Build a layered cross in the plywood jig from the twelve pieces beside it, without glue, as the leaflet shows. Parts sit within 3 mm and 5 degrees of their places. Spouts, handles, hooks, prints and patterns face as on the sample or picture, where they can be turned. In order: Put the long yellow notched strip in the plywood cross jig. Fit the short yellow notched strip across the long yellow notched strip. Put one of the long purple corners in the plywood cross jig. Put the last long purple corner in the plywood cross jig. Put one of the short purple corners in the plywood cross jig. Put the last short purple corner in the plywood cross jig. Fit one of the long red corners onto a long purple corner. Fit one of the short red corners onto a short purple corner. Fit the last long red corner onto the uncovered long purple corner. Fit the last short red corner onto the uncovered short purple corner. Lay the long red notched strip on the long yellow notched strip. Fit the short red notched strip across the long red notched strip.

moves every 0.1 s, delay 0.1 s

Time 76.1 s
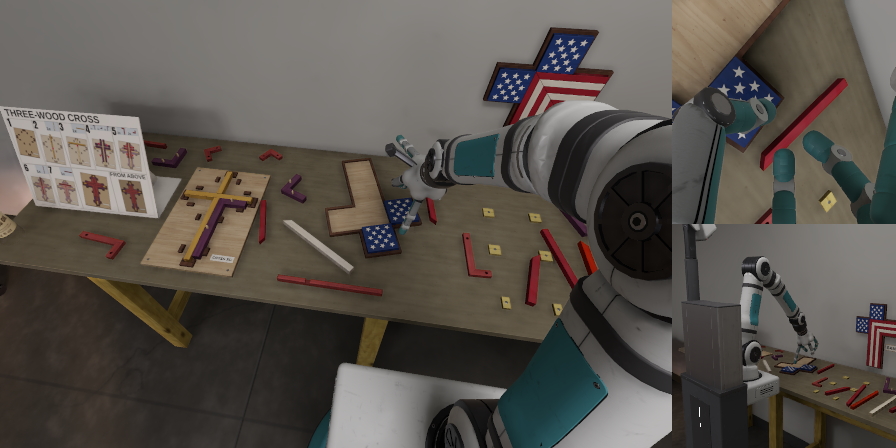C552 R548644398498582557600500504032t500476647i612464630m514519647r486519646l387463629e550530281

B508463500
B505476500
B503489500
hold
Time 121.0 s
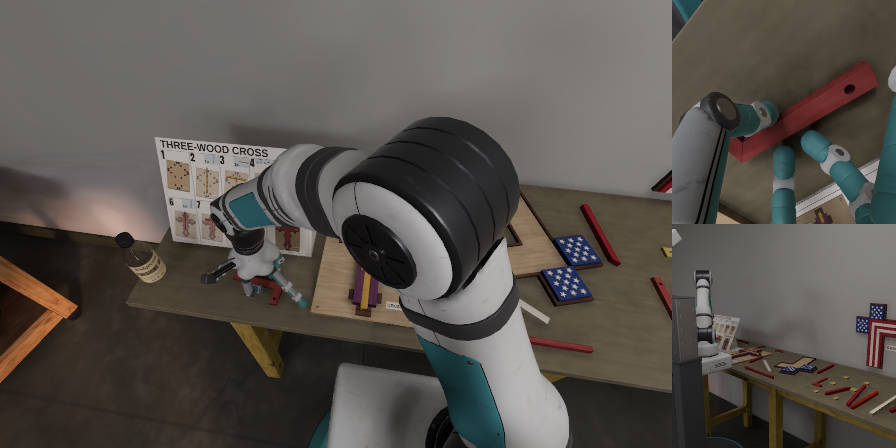C552 R457670345500600500525500597023t500482647i611464631m512516647r488516647l387463629e516542293

Rt500506500i502499498m497496500r503495500
Rt500506500m497496500r503495500
Rt500501499m498497500r500499499
Rt500507495i501500499m497496497r504494496l501501501
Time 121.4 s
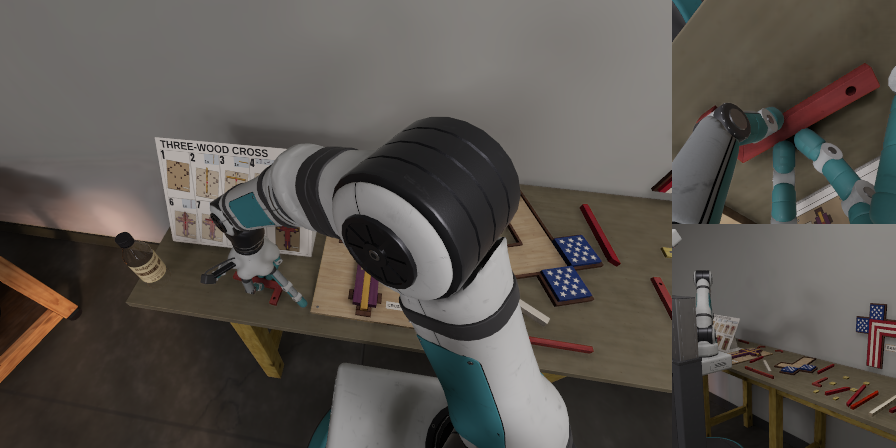C552 R457669345500600500525500597015t500486648i612464630m509513647r491513648l387463629e516542293

Rt500508495i498500501m498496497l503501503
Ri497501502m498496497l503501503
Rt500504499r503496498l504501503
R501501499t500505498i501500500m498496498l503501503
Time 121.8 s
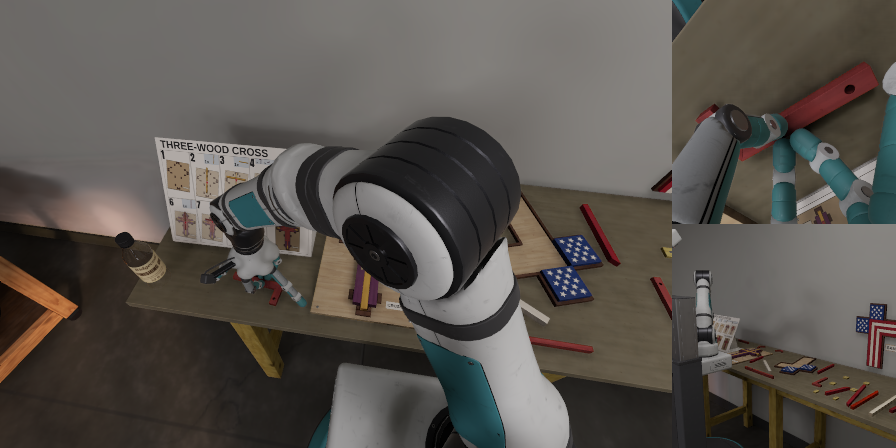C552 R457669345500600500525500597008t500491645i606465635m507511646r493511646l390464631e516542293

Ri501500499r504495497l503501503
R501501499t500506497m497495497r504494496l505502504
R501500499t500507496i497501502m497494496r504493496l503501502
R501497499i495502504m496493496l502501501
